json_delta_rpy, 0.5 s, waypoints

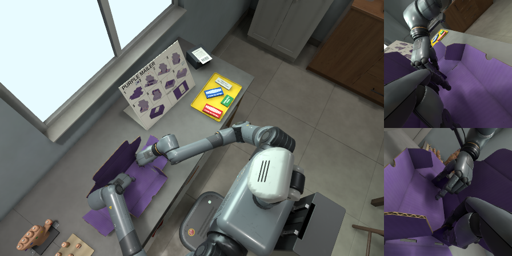R 543 29 47, 30 6 -95, 45 87 20, 0, tips 14 42 122, 24 53 125, 6 45 64, -14 43 57. L 531 163 53, 11 -2 -99, -1 100 -2, 57, tips 19 7 122, 27 -89 127, 6 -44 75, -13 -40 67. Camera 189 248 1232, 19 -40 -90, -83 -55 6

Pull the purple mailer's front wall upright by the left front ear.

{"right": {"position": {"x": 1.0, "y": -3.7, "z": -17.2}, "rotation": {"roll": -0.9, "pitch": 1.1, "yaw": 0.1}, "thumb": {"thumb_x": 5.0, "thumb_y": 15.6, "thumb_z": -5.7}, "index": {"index_x": -2.0, "index_y": -19.2, "index_z": -9.0}, "middle": {"middle_x": 0.0, "middle_y": 0.1, "middle_z": 0.0}, "ring": {"ring_x": 0.1, "ring_y": 0.1, "ring_z": 0.0}}, "left": {"position": {"x": 2.5, "y": -0.2, "z": 17.2}, "rotation": {"roll": -0.1, "pitch": 0.3, "yaw": 0.1}, "grip": 0.71, "thumb": {"thumb_x": -2.1, "thumb_y": 5.1, "thumb_z": 0.2}, "index": {"index_x": 1.1, "index_y": -13.7, "index_z": -2.0}, "middle": {"middle_x": 0.0, "middle_y": 0.0, "middle_z": 0.1}, "ring": {"ring_x": 0.0, "ring_y": 0.0, "ring_z": 0.4}}}
